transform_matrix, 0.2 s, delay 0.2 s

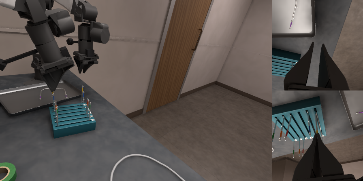R 272 20 967, 31 22 -93, -58 82 0, 1. L 292 227 966, 7 -3 -100, 73 69 3, 16. Camera 536 -435 1231, 2 91 -42, 98 7 20
right matrix: -0.756 -0.576 0.311 0.272 -0.534 0.817 0.215 0.020 -0.378 -0.003 -0.926 0.967; gripper: 0.001
left matrix: -0.684 0.726 0.070 0.292 0.726 0.687 -0.033 0.227 -0.072 0.028 -0.997 0.966; gripper: 0.016

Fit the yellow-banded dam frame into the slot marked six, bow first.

right matrix: -0.756 -0.577 0.310 0.272 -0.535 0.817 0.215 0.019 -0.378 -0.004 -0.926 0.958; gripper: 0.000
left matrix: -0.684 0.727 0.069 0.292 0.726 0.687 -0.033 0.227 -0.071 0.028 -0.997 0.966; gripper: 0.015
